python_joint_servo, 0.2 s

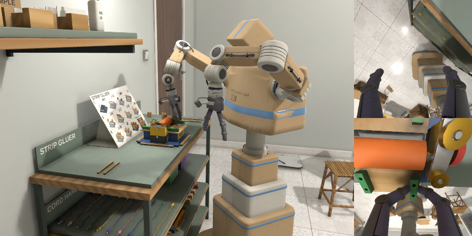R joints -43 139 39 118 -53 34 -68, 312 -290 917, -20 17 -97, -66 -75 0, 10, tips 0 -12 146, 0 15 146. L joints 126 27 -106 101 -84 29 -109, 392 220 994, 0 0 -100, 0 -100 0, 126, tips 0 75 146, 0 -74 147. Torso joints 440. Base. Camera 1030 1252 1354, -40 -88 -24, -91 42 -1
right.servo_j([-0.755, 2.418, 0.674, 2.065, -0.932, 0.586, -1.195])
right.gripper.move(0.010)
right.move_thumb(0.000, -0.012, 0.146)
right.move_index(0.000, 0.015, 0.146)
left.servo_j([2.193, 0.463, -1.853, 1.758, -1.469, 0.506, -1.894])
left.gripper.move(0.126)
left.move_thumb(0.000, 0.075, 0.146)
left.move_index(0.000, -0.074, 0.147)
torso.move(0.440)
base.move(0.000, 0.000, 0.000)

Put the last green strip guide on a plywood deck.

right.servo_j([-0.771, 2.417, 0.668, 2.064, -0.922, 0.568, -1.197])
right.gripper.move(0.000)
right.move_thumb(0.000, 0.000, 0.140)
right.move_index(0.000, -0.004, 0.138)
base.move(0.000, 0.000, -0.001)
